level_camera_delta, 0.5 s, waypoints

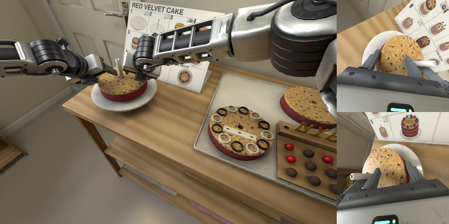R -113 320 479, -32 71 63, 93 36 7, 70. L -234 321 465, 20 71 67, 93 -36 10, 70. Base. Camera 426, 0 74 67, 100 0 0

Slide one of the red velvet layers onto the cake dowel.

R495504499500499502499 L505502500501501498499 B500500500
